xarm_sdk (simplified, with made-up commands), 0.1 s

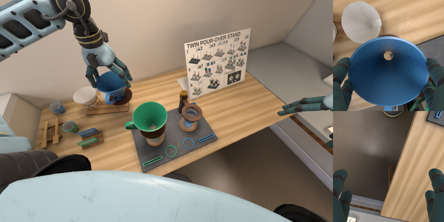R 362 -378 1021, 0 0 -100, 63 78 0, 112, tips 19 -66 131, 19 66 132, -19 66 132, -19 -66 131. L 395 273 1044, 0 0 -100, 21 -98 0, 104, tips 19 60 132, 19 -61 132, -19 -61 132, -19 60 132. Base. Head 12 57. Camera 121 14 1341, 53 11 -84, 20 -98 0
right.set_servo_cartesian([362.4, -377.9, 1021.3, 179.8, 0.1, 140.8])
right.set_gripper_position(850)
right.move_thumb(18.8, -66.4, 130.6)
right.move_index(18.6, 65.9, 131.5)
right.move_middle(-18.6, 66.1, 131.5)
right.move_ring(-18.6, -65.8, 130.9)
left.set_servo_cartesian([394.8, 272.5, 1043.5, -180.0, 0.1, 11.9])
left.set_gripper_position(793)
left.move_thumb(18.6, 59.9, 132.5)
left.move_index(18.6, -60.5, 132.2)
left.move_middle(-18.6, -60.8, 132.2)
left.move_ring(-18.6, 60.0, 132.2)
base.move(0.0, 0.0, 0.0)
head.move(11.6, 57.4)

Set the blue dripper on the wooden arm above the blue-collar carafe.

right.set_servo_cartesian([362.4, -378.2, 1021.1, 179.7, 0.1, 140.8])
right.set_gripper_position(846)
right.move_index(18.6, 65.2, 131.7)
right.move_middle(-18.6, 65.3, 131.6)
right.move_ring(-18.6, -65.9, 130.8)
left.set_servo_cartesian([395.9, 237.8, 1085.1, -179.9, 0.2, 26.4])
left.set_gripper_position(679)
left.move_thumb(17.2, 44.0, 135.4)
left.move_index(19.1, -33.7, 136.2)
left.move_middle(-18.1, -34.0, 136.2)
left.move_ring(-17.6, 34.2, 135.4)
base.move(0.1, 0.1, 0.0)
